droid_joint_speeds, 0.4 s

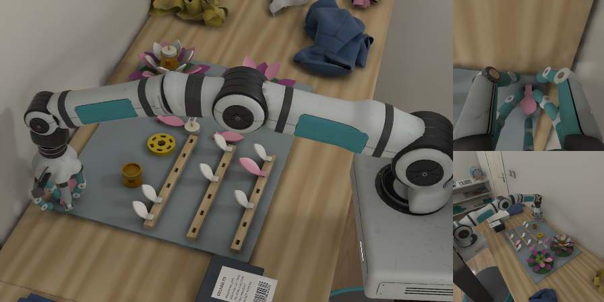R joints 7 72 37 0 71 56, 797 -90 27, -1 0 -100, 45 -90 -1, 74, tips 0 -37 146, 35 -11 146, 8 11 147, -49 68 147, -13 -5 147. Torso joints 622. Base. Camera 429 962 1246, 0 -71 -71, -100 -3 3

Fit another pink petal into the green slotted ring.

[0.03, -0.24, 0.31, 0.00, -0.09, 0.07, 0.54, 0.000, 0.000, 0.000, 0.000, 0.000, 0.000, 0.006, -0.001, 0.005, 0.000, 0.000, 0.000, -0.004, -0.005, 0.006, 0.001, 0.000, 0.000, 0.000]
